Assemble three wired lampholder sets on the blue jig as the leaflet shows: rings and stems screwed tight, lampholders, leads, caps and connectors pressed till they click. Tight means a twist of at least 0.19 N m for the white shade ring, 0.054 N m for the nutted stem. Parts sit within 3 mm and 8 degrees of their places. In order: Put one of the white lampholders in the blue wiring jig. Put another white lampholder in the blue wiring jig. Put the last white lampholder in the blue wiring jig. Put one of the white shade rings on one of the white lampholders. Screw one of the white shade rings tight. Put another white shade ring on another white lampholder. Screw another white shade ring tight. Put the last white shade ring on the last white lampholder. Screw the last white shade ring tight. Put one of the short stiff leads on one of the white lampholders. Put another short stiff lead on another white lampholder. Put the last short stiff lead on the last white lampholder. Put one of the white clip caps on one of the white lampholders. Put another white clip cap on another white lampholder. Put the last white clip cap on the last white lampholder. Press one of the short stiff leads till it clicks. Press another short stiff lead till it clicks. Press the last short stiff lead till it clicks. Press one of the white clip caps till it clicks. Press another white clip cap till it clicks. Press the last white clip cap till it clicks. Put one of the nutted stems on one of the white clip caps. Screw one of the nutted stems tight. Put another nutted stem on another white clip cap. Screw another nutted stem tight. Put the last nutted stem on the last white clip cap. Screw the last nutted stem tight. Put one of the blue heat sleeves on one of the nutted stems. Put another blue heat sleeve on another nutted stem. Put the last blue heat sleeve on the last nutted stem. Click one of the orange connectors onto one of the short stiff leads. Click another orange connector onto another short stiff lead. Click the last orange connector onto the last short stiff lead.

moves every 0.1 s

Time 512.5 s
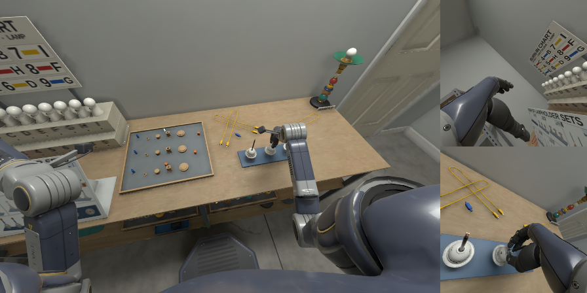C553 R566649365501600499513501599014t515533624i524562625m506561625r490541560l479539554e569628269 L371578297424562518554576465096t515512623i521394624m504394625r487393622l472396602e415623226 E489554

R501499500501446501500r500497504l500499503
R501499500501445501500r500498503l500500502
R502499500500443501500i500499500r500499503l500500502
R501499500500441501500r500500502
R500499500500441501500l500500502
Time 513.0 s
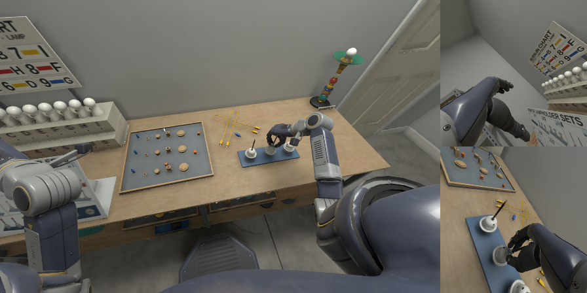C554 R566649366501600500420501559013t515532624i524561625m506561625r490540565l479539558e584620277 L371578297424562518554577465096t515512623i521394624m504394625r487393622l472396602e415623225 E489554

R500499500500441501500r500501502l500500502
R500498500500441501500
R500497500500454501500e506464542
R500497499500478501500
hold
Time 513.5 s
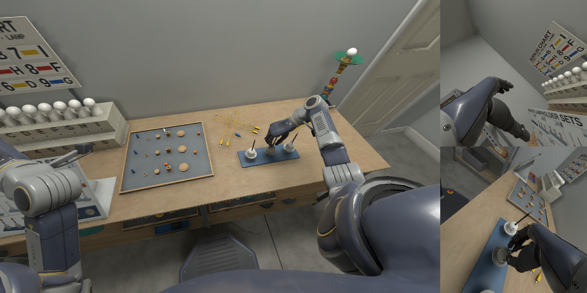C554 R566649365500600500401500489013t515532624i524561625m506561625r490540566l478539560e591603297 L371578297424562518554576465096t515512623i521394624m504394625r487393622l472396602e415623225 E489554

hold
hold
Rt500505500i500496500m500495500
R499500500500501500500
R499500500500503500500t500505500i500495500m500495500
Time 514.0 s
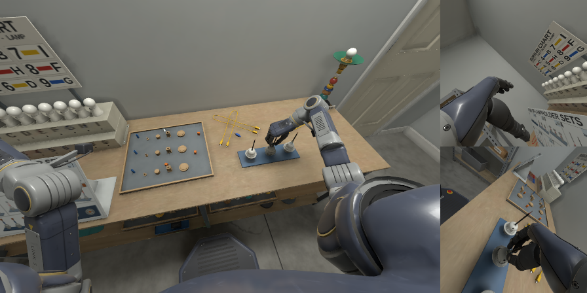C554 R566649366499600500401499490006t515536625i524557625m506556625r490540566l478539560e591603297 L371578297424562518554576465096t515512623i521394624m504394625r487393622l472396602e415623225 E489554

R500499499500504500500t500505500i500495500m500495500
R500499498500508500500t500500499i500495500m500495500
R500499499500514500500t500499500i500495500
R500500499500531499500t500506498i499499499m500499498r500500499
R500500498500548499500t501512497i499498499m500498498r500500497l501500498
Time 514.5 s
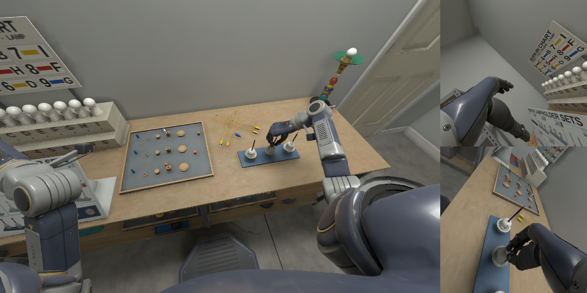C554 R566649366501600500404501527001t514537624i524553626m506553625r490541566l478539560e590609290 L371578297424562518554576465096t515512623i521394624m504394625r487393622l472396602e415623225 E489554

R500500498501555500500t502514496i499498498m500497498
R499499498501557500500i499496498m500495497r500500497l501501497e477531459
R498499499500557500500t503510497i499495498m500494497r500500497l501500497
R498499500500556500500t502511496
R498499500500556500500r500500497l500500498
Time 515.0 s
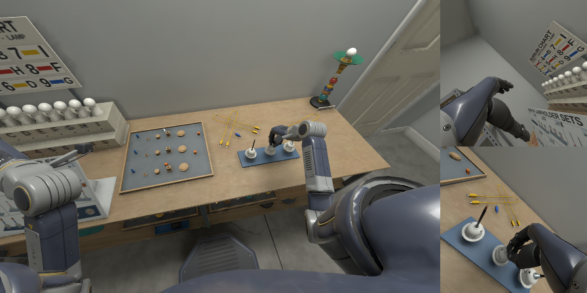C554 R566649365500600500477500597000t515540624i524554625m506553625r491540561l479539555e577625270 L371578297424562518554576465096t515512623i521394624m504394625r487393622l472396602e415623225 E489554

R498499500500555500500
R499499500500554499500r499500497l500500498
R499500500500554499500
R499500500500555499500r500501497l500501498e497493528
R500499501500556499500
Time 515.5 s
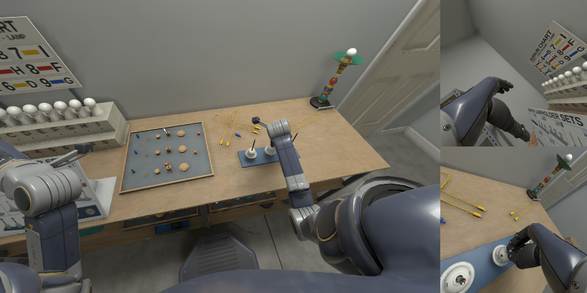C553 R566650366499600500571500570000t514540624i524554625m506552624r490541557l479540553e568627274 L371578297424562518554576465096t515512623i521394624m504394625r487393622l472396602e415623226 E489554

R500499501499557499500
R500499501499556499500r499501499l500501499
R500499500499538499500
R500498499499515499500
Rt502510497r500502499
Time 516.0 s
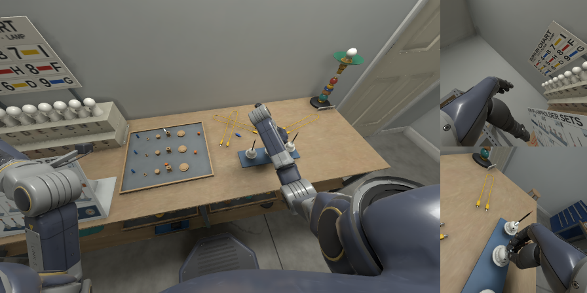C554 R566649366500600501599500511000t514541624i524554625m506552624r490542556l478541551e564620291 L371578297424562518554576465096t515512623i521394624m504394625r487393622l472396602e416623225 E489554

R501499499
hold
R501499499500499500500t502507497i498497498m500499499r500499501l500500501
R501499499500495500500t501500499i499502499m500504500r500498504l501498503
R501499499500477500500t501494500i500505500m500508501r500497508l501497505e510507483
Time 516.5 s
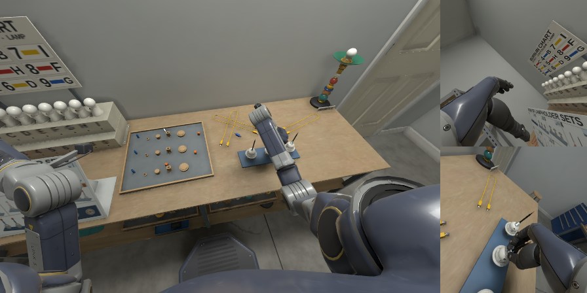C554 R566650366500600500598500519000t514539624i524556625m506553624r490541558l478540553e564621290 L371578297424562518554576465096t515512623i521394624m504394625r487393622l472396602e416623225 E489554

R501499499500455500500t501493500i500506500m500509501r500499505l501498506
R501499498500445500500t501493501i500505501m500508502
R500500497500444500500t500496501r500500502l500501503
R499500498500444500500t500499500i500501500m500501500r500499503l500500502
R499500500500445500500i500499500m500499500e508504477
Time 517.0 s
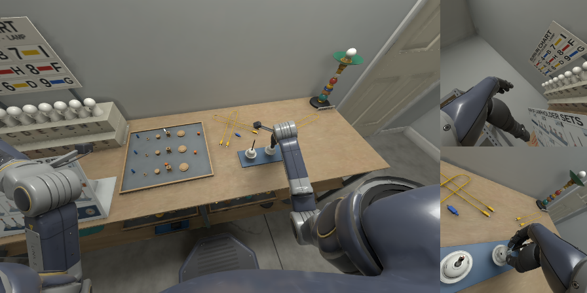C553 R566649366501600499536501593014t515532624i524562625m506562625r490540565l479539559e568628271 L371578297424562518554576465096t515512623i521394624m504394625r487393622l472396602e415623225 E489554

R500500500501446501500t500501500r500500502
R502499499501447501500m500499500
R502499499500446501500
R501500500500443501500
R501500500500442501500
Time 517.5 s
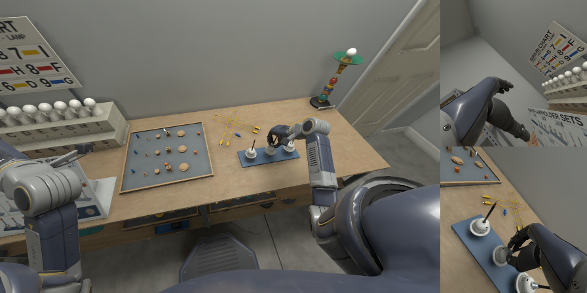C553 R566650366501600500438501579013t515533624i524561626m506561626r490540566l479539560e580623273 L371578297424562518554577465096t515512623i521394624m504394625r487393622l472396602e415623225 E489554

R501499499500441501500
R500498499499441501500e528462546
R499498500499441501500
R499498500500450502500
R499497500500473502500
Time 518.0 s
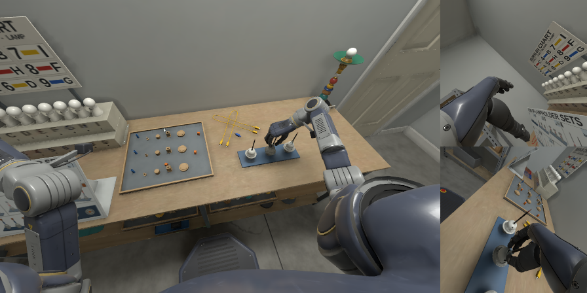C554 R566650366499600500400500491013t515533624i524561626m506561626r490540566l479539560e591605295 L371578297424562518554576465096t515512623i521394624m504394625r487393622l472396602e415623225 E489554

R500498499500492500500
hold
hold
hold
hold
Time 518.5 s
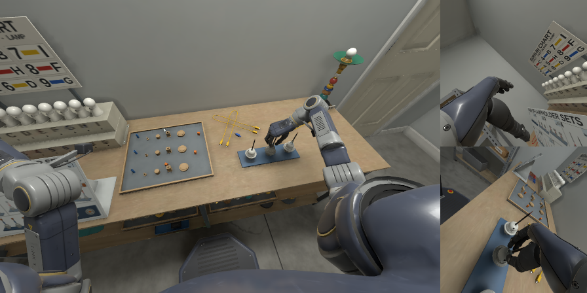C554 R566649366500600500401500489013t515533624i524561626m506561626r490540566l479539560e591603297 L371578297424562518554577465096t515512623i521394624m504394625r487393622l472396602e415623225 E489554

hold
R499500499
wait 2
R500499499t500502500i500496500m500497500
R500498499500501500500t500505500i500494500m500495500
R501498499500503500500i500494500m500495500
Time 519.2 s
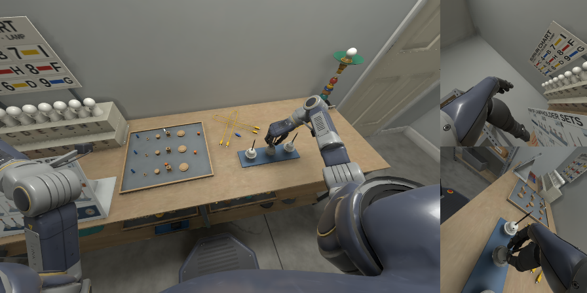C554 R566649366500600500401500489008t515535624i524558626m506558626r490540566l479539560e591603297 L371578297424562518554577465096t515512623i521394624m504394625r487393622l472396602e415623225 E489554

R500499498500504500500t500505500i500493500m500494500
R500500498500508500500t500499500m500494500
R500499499500514500500t500503499i499498499m500499499
R500500498500531500500t501508497i499497498m500498498r500500499l500500499
R500500498500548500500t501512496i499497498m500497497r500500497l501500497e494531458
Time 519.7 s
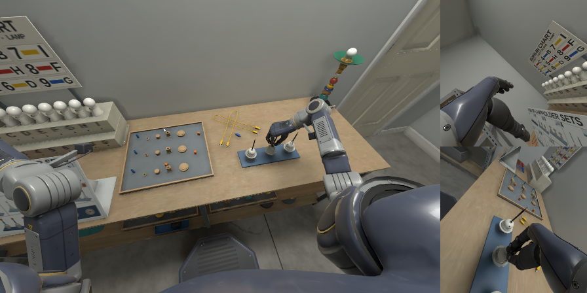C554 R566649365500600500401500517001t515537624i523550626m506555626r490540566l479539560e591609289 L371578297424562518554576465096t515512623i521394624m504394625r487393622l472396602e415623225 E489554

R500500498500555500500t501510497i500500499
R500499498500557500500t502509497i500502499m500494497r500500497l501501497
R499499499500557500500t502509497m499492496r500500497l501501497
R499499499500557500500i500500499m499491496
R499499499500556500500r500500497l500500498
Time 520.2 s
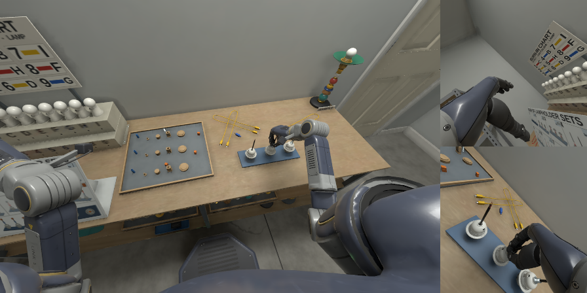C554 R566650365500600500467500594000t515540623i523550624m506556626r490540561l479540555e577625269 L371578297424562518554576465096t515512623i521394624m504394625r487393622l472396602e415623225 E489554

R499499500500554499500r500500497l500500498
R499499500500554499500t501509497i499497498m500494497l500500498
R499500500500554499500e493498516
R500500500500555499500i499497499r500501498l500501499
R501499500500557499500
